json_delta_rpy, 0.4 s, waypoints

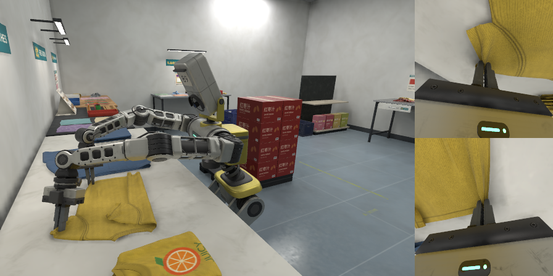R 577 -62 815, 0 0 -100, 100 3 0, 4. L 649 253 817, 20 33 -92, -86 51 0, 4. Base. Camera 472 1026 1295, -36 -89 -27, -93 37 1

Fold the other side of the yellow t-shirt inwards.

{"right": {"position": {"x": -3.2, "y": -0.2, "z": -1.9}, "rotation": {"roll": 0.0, "pitch": 0.1, "yaw": 0.0}, "grip": 0.05}, "left": {"position": {"x": -1.5, "y": 1.6, "z": -1.0}, "rotation": {"roll": -0.1, "pitch": 0.1, "yaw": 0.1}, "grip": 0.05}, "base": {"forward": 0.2, "left": 0.0, "turn_left": 0.0}}
